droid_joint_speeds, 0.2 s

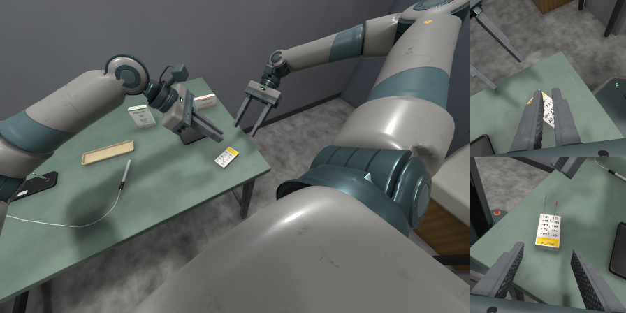R joints -39 106 17 109 152 -64 78, 425 -350 885, -17 76 -63, 98 21 -1, 70. L joints 82 5 -74 103 103 -71 -27, 406 -222 950, -35 -53 -77, -84 55 1, 14. Torso joints 597. Camera 111 -49 1312, 45 -36 -82, -63 -78 0

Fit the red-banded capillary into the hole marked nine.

done
